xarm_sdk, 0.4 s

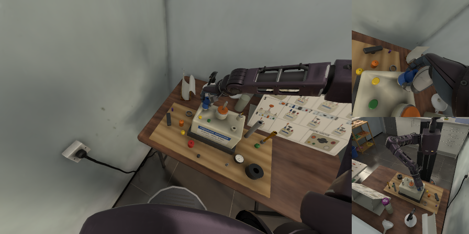R 530 -84 197, -1 -1 -100, 82 57 -1, 27, tips 12 18 104, 20 57 105, 5 58 105, -9 36 47, -19 35 42. Base. Camera 124 8 611, 59 7 -80, 12 -99 0
arm.set_servo_cartesian([530.2, -84.2, 197.0, -179.2, 0.1, 124.6])
arm.set_gripper_position(282)
arm.move_thumb(11.7, 18.4, 104.2)
arm.move_index(20.0, 57.1, 105.5)
arm.move_middle(5.2, 58.2, 104.9)
arm.move_ring(-8.9, 36.0, 46.6)
arm.move_little(-18.6, 34.9, 42.5)
base.move(0.0, 0.0, 0.0)

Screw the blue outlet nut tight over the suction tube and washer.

arm.set_servo_cartesian([532.2, -85.6, 195.6, -180.0, 0.0, 76.0])
arm.set_gripper_position(126)
arm.move_thumb(13.8, 36.0, 99.5)
arm.move_index(19.2, 47.2, 102.8)
arm.move_middle(5.0, 49.6, 101.8)
arm.move_ring(-9.1, 36.2, 46.3)
arm.move_little(-18.1, 35.0, 43.3)
